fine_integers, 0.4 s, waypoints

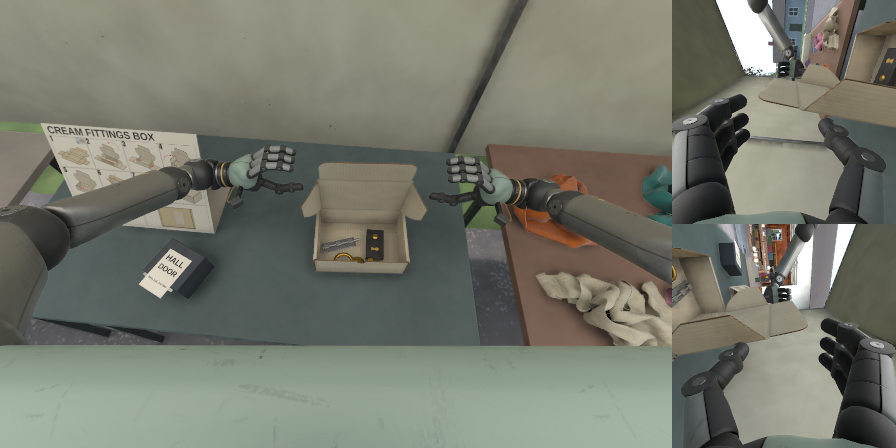R 543 -251 1061, 6 99 10, -4 -9 99, 84, tips 0 -51 145, 23 49 147, 0 50 147, -23 50 147. L 571 102 1062, -6 -99 8, 3 -8 -100, 82, tips 0 50 145, 23 -50 146, 0 -49 146, -23 -49 147. Base. Head 0 60. Camera 123 -1 1613, 50 0 -87, 0 -100 0
54330,-25134,106085,284,20636,22694,8353,0,-5116,14461,2303,4940,14659,0,5007,14660,-2303,5009,14674,57128,10238,106221,-1042,-21111,22949,8210,0,5045,14480,2303,-4973,14638,0,-4934,14649,-2303,-4931,14656,0,0,0,13,10481

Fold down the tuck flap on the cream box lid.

54528,-24853,106157,301,20537,22796,8345,0,-5125,14451,2303,4960,14660,0,4990,14663,-2303,4975,14675,57224,10005,106353,-1042,-20930,23087,8242,0,5092,14478,2303,-4996,14638,0,-4965,14649,-2303,-4961,14655,10,2,-1,10,10480
